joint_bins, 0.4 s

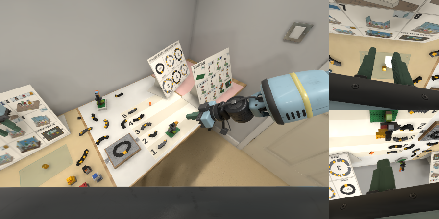R joints 135 38 -147 118 -7 -7 107, 485 -118 166, 39 63 -67, -85 52 0, 0. L joints 116 81 -109 72 94 -81 24, 411 657 163, -1 1 -100, 55 -83 -1, 30. Torso joints 474. Base. Head 0 48. Camera 147 -3 593, 67 0 -74, 0 -100 0

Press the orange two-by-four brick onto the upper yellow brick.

128 129 128 128 128 129 128 1 129 128 128 129 127 127 129 71 128 117 167 148 128 128
